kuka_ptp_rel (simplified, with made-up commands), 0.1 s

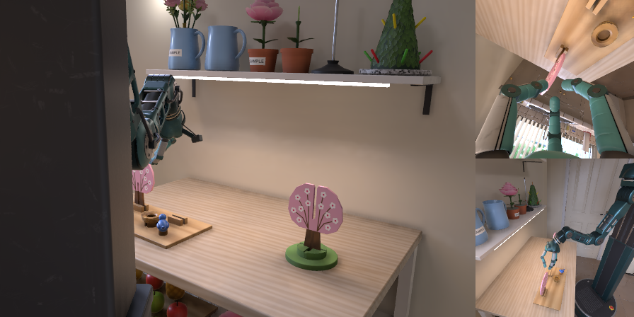R joints 6 23 93 -1 -63 -133, 639 2 1042, 40 41 -82, -75 66 -4, 27, tips 0 -22 152, 19 11 152, -19 11 152. Torso joints 811. Base. Camera -442 -185 1273, 97 -5 -22, -4 -100 2

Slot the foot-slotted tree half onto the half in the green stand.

PTP_REL {A1 -0.23, A2 0.04, A3 -0.86, A4 -0.21, A5 0.81, A6 0.25}
